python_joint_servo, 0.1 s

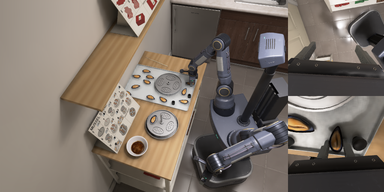R joints 28 7 -25 129 -19 30 -20, 223 -430 19, 0 -1 -100, -28 -96 0, 36. L joints -6 3 -21 106 -16 65 -54, 377 343 181, 6 -6 -100, -70 -71 0, 110. Torso joints 512. Base. Camera 664 682 1503, -2 -59 -81, -98 16 -10
right.servo_j([0.484, 0.120, -0.431, 2.247, -0.334, 0.526, -0.357])
right.gripper.move(0.036)
left.servo_j([-0.107, 0.045, -0.371, 1.842, -0.271, 1.130, -0.949])
left.gripper.move(0.110)
torso.move(0.512)
base.move(0.000, 0.000, 0.000)

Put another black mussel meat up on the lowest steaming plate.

right.gripper.move(0.033)
